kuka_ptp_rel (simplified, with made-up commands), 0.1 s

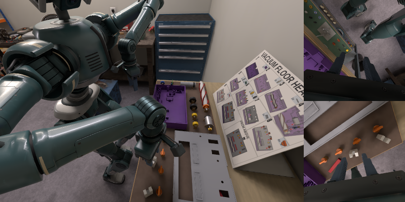R joints 114 69 -124 118 -88 76 -115, 387 -316 72, 0 0 -100, -32 -95 0, 40. L joints 116 16 -113 137 -82 62 153, 235 47 91, 0 0 -100, -63 77 0, 48. Torso joints 355. Base. Camera 430 -528 507, -13 74 -66, 99 14 -4

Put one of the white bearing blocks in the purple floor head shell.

R: PTP_REL {A1 -0.79, A2 -0.21, A3 -0.18, A4 0.00, A5 -0.62, A6 -0.78, A7 -0.17}
